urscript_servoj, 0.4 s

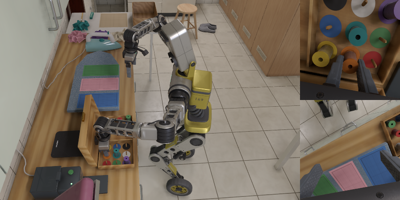R joints 142 1 -100 73 -37 98 -109, 336 59 260, 0 0 -100, 0 100 0, 110. L joints -9 114 2 96 113 -80 22, 374 480 46, 0 0 -100, -26 97 0, 25. Torso joints 307. Base. Camera 51 1153 1128, 11 -70 -70, -98 -18 3
servoj([2.4847, 0.0099, -1.7451, 1.2753, -0.6543, 1.7078, -1.8948]) # right
rq_move(0) # right
servoj([-0.1540, 1.9856, 0.0294, 1.6805, 1.9691, -1.4008, 0.3758]) # left
rq_move(196) # left
set_torso([0.307])
set_base([0.000, 0.000, 0.0000])

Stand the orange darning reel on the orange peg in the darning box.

servoj([-0.1585, 1.9823, 0.0282, 1.6827, 1.9647, -1.3951, 0.3777]) # left
rq_move(205) # left
set_base([0.000, 0.000, 0.0002])
